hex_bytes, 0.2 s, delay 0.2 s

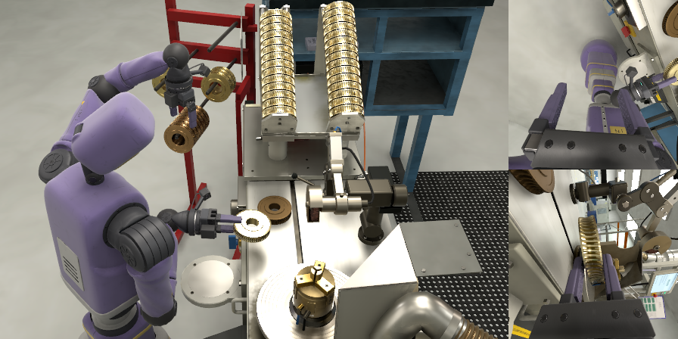R -51 947 900, 100 1 -6, 1 -100 0, 24. L -195 765 1118, 0 100 0, 72 0 -70, 68. Camera 1027, -1 65 76, 100 1 0

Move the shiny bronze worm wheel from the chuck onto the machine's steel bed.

8167297F77FB810802FFF8008067FF800800800000
